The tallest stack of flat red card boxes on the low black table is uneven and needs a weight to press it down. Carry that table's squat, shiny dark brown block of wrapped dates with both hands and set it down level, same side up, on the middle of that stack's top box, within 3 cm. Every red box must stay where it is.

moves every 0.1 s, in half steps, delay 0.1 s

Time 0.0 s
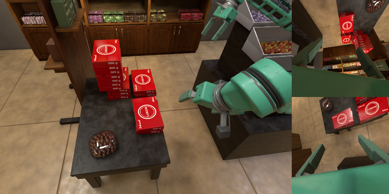C548 R581602444453584473484522596104e688576414 L543603331490583555405476519104e638574318

hold
B500499505
B499495518
B498490535
B498486552
B498483563
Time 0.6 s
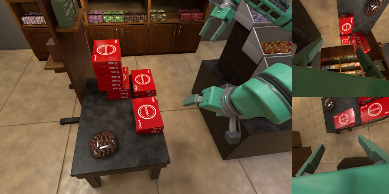C548 R577602442455584470478522595104e687576418 L547603326487583554404476512104e641574319

B498481570
B497481570
B497482565
B498485556
B499489541
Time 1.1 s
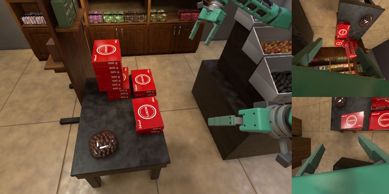C548 R563602431464584459454522586104e675576436 L564603311473583549404476487104e658574329

B499494522
hold
hold
hold
hold
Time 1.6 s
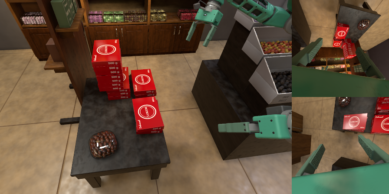C548 R562602429466584458451522584104e673576439 L566603309471583547404476484104e660574331

hold
hold
R483512497499504498500 L490506503499496498500
R463526492499510498500e470536527 L476514505498490494500e496500501
R434546486499518496500e477532523 L455526510496482491500e483508500
R414558483499524496500 L441536510493474490500
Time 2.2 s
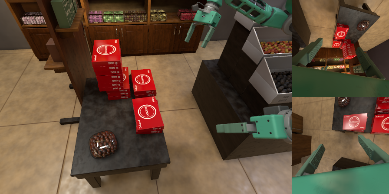C548 R559605428465584458453523585104e670578441 L565604310471584546404478481104e659574331

R400564478501526494500 L433540509488472494500
R388568474500526497500 L430544508485472493500
R387564473502526499500 L427542508482474496500
R384562472501526502500 L426542506480474500500
R384556468502526503500 L425542505475476503500
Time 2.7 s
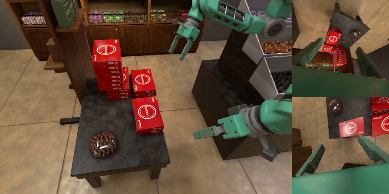C548 R535620423461585466472524593104e652588450 L549613312469590532409482463104e652576332

R382554466501524504500 L424538503473478507500
R383548463502522506500 L424534503470482509500
R380546460503520508500 L422532504469484512500
R381540454503518510500 L420528505467488516500
R382536452501516512500 L419524507466492517500
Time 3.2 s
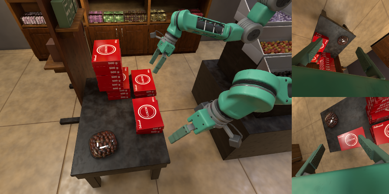C548 R507632414452584475489522597104e629595449 L531622313461592506417468454104e646578335

R383530446502514513500 L421520510465496520500
R383526443503512515500 L422514514466500522500
R384520438502510516500 L422508519466506524500
R386516434500508517500 L424504520467510523500
R389508427498506518500 L428502527470512524500
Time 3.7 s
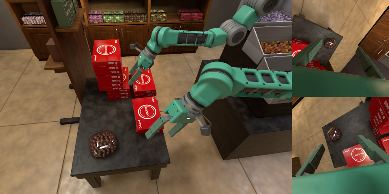C548 R479640401442579483498520598104e606594442 L512626316447582480426443464104e639580340

R390506421497502520500 L429500531470514524500
R393500416495500521500 L432498536471518525500
R402496415495498521500 L435496539473520524500
R417492419497496520500 L446496538478520521500
R436492431496496515500e439466460 L457496533484518516500e492498506
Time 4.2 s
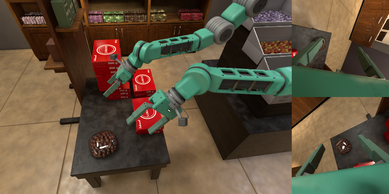C548 R451640380429568482496523597104e581584429 L493626325427562471437423491104e633580344

R454494449495496511500 L471498525488514511500
R472496468497496507500 L483498517493508507500
R487496485 L490498510
hold
R499500498
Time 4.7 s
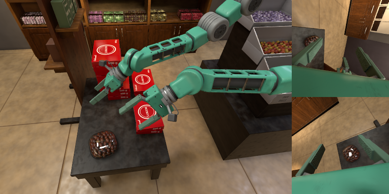C548 R443639371425562478492524597104e574580425 L488625329421555472443418502104e632580345

hold
hold
R498502501 L500500500
R498508501e500508500 L500506500
R501516502e501518502 L500516500
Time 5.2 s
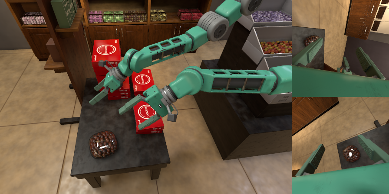C548 R442639371425562478492524597104e573580425 L487626329421555473443418502104e632580345

R501526502e503530500 L502528499e502532499
R502534499e501536502 L502534499e502540499
R500544500e499544498 L500542500e502548499
R500550500e500552500 L500550500e500552500
R500556500e500558500 L500558500e500558500
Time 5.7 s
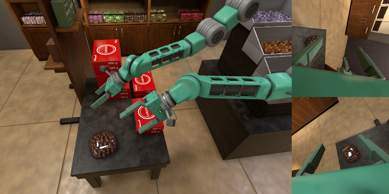C548 R443647371425563478492524597104e574587425 L488633329421555473443418502104e632587345

R500564500e499556498 L500564500e500558500
R500566500e496552498 L500566500e500556500
R500560500e499550498 L500562500e500552500
R500552500e500552500 L500554500e500550500
R500548500e500552500 L500548500e500550500
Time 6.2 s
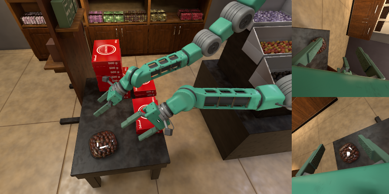C548 R443663371425563478492524597104e573602424 L488649329421555473443418502104e632603345

R499548498e500550500 L500550500e502552499
R499548498e500550500 L500550500e502552499
R500552500e500552500 L500552500e500550500
R500552500e500552500 L500552500e500550500
R500552500e500550500 L500552500e500550500
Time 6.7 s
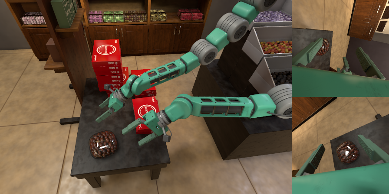C548 R443675371425563478492524597104e573614424 L488662329421555473443418502104e632615345

R500548500e500550500 L500548500e502552499
R500548500e500550500 L500546500e502550499
R500548500e500550500 L500548500e502550499
R500550500e500550500 L500552500e500550500
R500548500e500550500 L500550500e500550500
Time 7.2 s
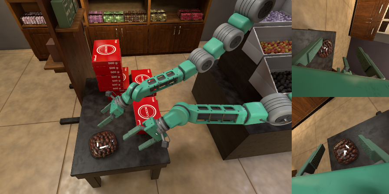C548 R442687371425563478492524597104e573626424 L488674329421555473443418502104e632627345

R500550500e500550500 L500548500e500550500
R500550500e500550500 L500550500e500548500
R500550500e500550500 L500552500e500548500
R500550500e500550500 L500552500e500550500
R500548500e500550500 L500548500e502550499
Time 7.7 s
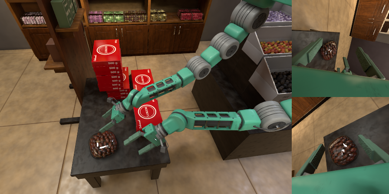C548 R442699371425562478492524597104e573638424 L488686329421555473443418502104e632639345

R500550500e500548500 L500546500e502550499
R500550500e500550500 L500550500e502550499
R500548500e501550502 L500548500e502550499
R500542500e503552500 L500542500e502550499
R500534500e504550502 L500534500e503546500
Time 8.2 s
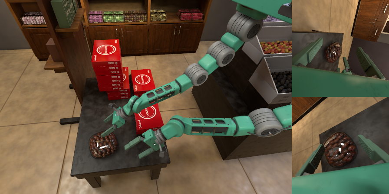C548 R443711371425563478492524597104e573650424 L488697329421555473443418502104e632651345

R500524500e503536500 L500526500e503534500
R500516500e501520502 L500516500e500520500
hold
hold
hold
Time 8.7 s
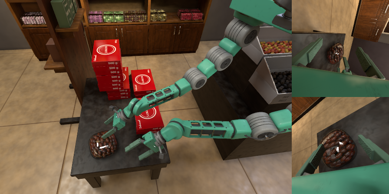C548 R443714371425562478492524597104e574655425 L488701329421555473443418502104e632656345

hold
R500506500 L500502500
R494520499
R489532498499498498500
R489538498
R492534499497498500500
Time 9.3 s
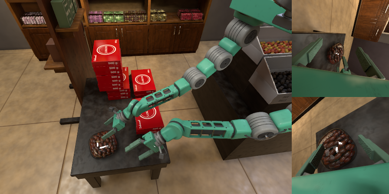C548 R441718371426563477491524597104e570652424 L488701329421555473443418502104e632656345

R497530500
R504528502
R517528503
R531530502505498497500
R550530501
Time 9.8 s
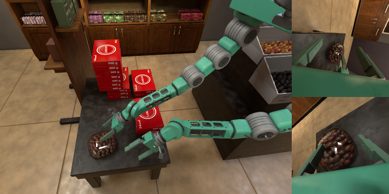C548 R440720370424560475490528596104e570652424 L487701329421554473443418502104e632656345

R568532498
R582534498
R588536499507496493500
R590538499
R593538500
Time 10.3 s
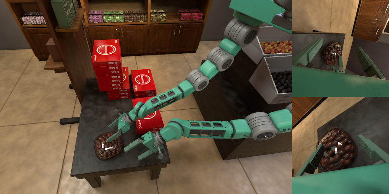C548 R450720368424560474489529595104e581661427 L487701329421555473443418502104e632656345

R593538500510496493500
R595538499
R595538499511494495500
R592540501
R578540503
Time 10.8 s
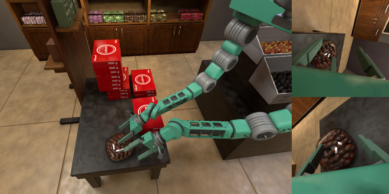C548 R469720366424559471487530595104e599670434 L487700329421554473443418502104e632656345

R560540504
R539540506
R530540508513496491500
hold
hold
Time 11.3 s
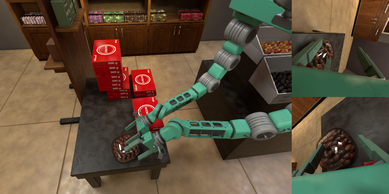C548 R475720365425559471487530595104e603672435 L486700329421554473443418502104e632656345

R523536508510498493500 L508504501
R513518505507498495500 L504506502498502501500
R501500502502500499500 L500508503
R494486499498500497500 L498512504
R484474499495500493500 L496514505
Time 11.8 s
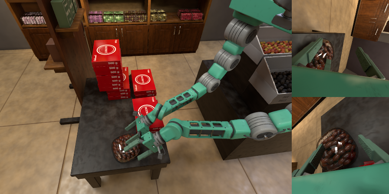C548 R475721366424559471488531594104e602671435 L486701329420554473443418503104e631655345

R457466499486502483500 L493522507497502500500
R434472500476504473500 L490532507
R424490500467506464500 L492544506
R430506498463506462500 L493544507
R443522496462508461500 L496546508498502501500
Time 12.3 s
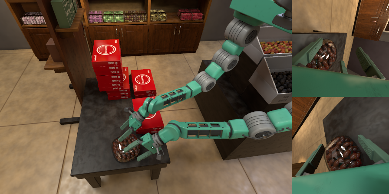C548 R463716365435566462498549587104e587664431 L485708331420554473443418504104e628654346

R458524496463508462500 L496546508
R475522496466506466500 L496542505
R487516495472504471500 L496532505499502498500
R497510495478504479500 L498522504
R502506496486504488500 L500518503
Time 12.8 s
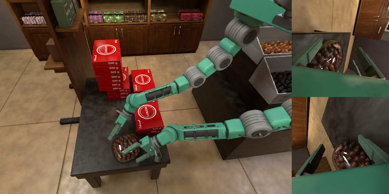C548 R455720364451569447517568571104e573656430 L484717332420553473444418506104e624653346

R505506497493502493500
R503502498498500497500
hold
hold
hold
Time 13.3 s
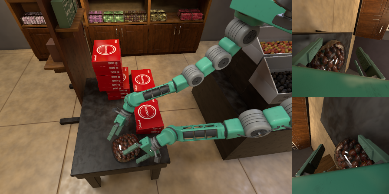C548 R455721364454568443522571566104e571655430 L484719333420553473443418506104e623652347

R504500495 L496500505
R512500486 L486498515
R520500473 L474496526501498502500
R529500465 L466496534
R527498466 L468500535
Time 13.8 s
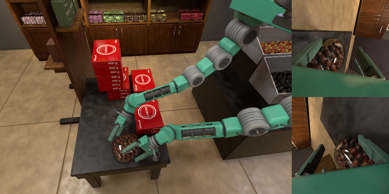C548 R457721362454568443522571567104e574656429 L481719335420553472443418506103e617647348

R526500464498498497500 L476500539
R521496468 L488494538
R518488470 L494484533
R519476474 L498470531
R521470478 L491454529
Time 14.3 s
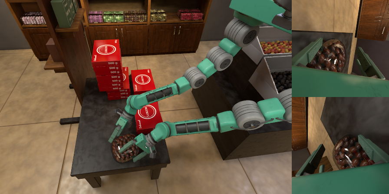C548 R457718361451570447519567571104e575657429 L480719335423556468439422510104e615645349

R516472478 L480446527515504514500
R510480476 L469448522
hold
hold
hold
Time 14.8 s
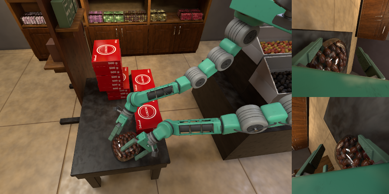C548 R458714361451569447519568571104e576657429 L481716336423556469439422510104e618647349

R518490477 L479458525
R515472477 L474438526
R511444475 L471410525
R511428475 L471390525
R513408473 L473370524
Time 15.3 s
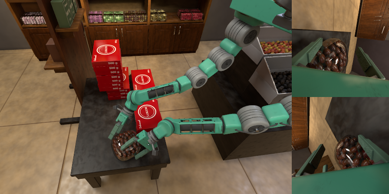C548 R458707361451570447519568571104e577657430 L481709336424557469438422510104e621649349

R513396473 L474360526513504515500
R513388473 L474354526
R510382473486500490500 L474354529
R509380471486502490500 L474358529
R507378473 L474358529515506514500
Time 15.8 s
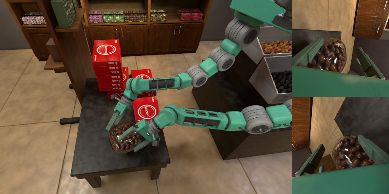C548 R458683361451570448520567571104e575654429 L480681335423556469438422510104e623646349

R506376471 L474362529
R506374471484500492500 L474362529515506514500
R505370472484502492500 L472366530515506514500
R503374473 L470368531515508514500
R500374473484502492500 L469370532
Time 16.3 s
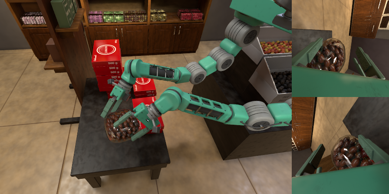C548 R457656362450570449522567571104e569645427 L478652335423556470439422511104e618637349

R497372472484502492500 L467370533517508513500
R494372475484504492500 L463374534515508511500
R490376475 L460376536515510511500
R487390478485504493500 L457392536515510511500
R485410476484504494500 L455414537515510511500
